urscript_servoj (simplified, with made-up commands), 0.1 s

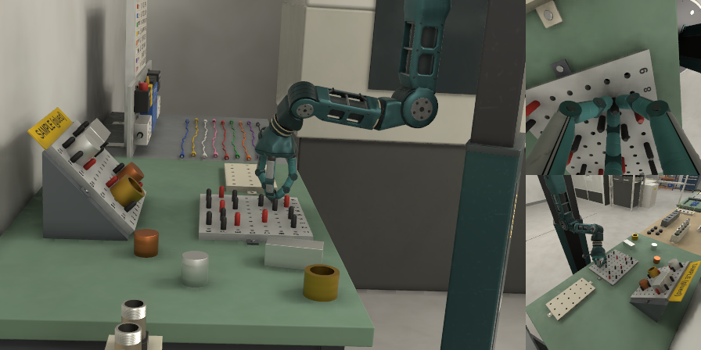R joints -36 -7 106 -34 -77 -122, 356 124 40, 0 0 -100, -93 36 0, 6, tips 0 -10 152, 11 6 151, -10 6 151. Torso joints 811. Base. Camera -238 1686 499, 36 -90 -24, -92 -38 6
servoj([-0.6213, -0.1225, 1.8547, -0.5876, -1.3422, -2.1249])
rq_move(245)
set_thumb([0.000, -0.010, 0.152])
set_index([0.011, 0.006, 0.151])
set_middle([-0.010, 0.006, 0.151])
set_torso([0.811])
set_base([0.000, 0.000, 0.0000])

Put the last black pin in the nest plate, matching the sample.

servoj([-0.6213, -0.1229, 1.8397, -0.5897, -1.3292, -2.1158])
rq_move(255)
set_thumb([0.000, 0.006, 0.143])
set_index([-0.008, -0.005, 0.139])
set_middle([0.009, -0.005, 0.138])
set_base([0.000, 0.000, -0.0004])
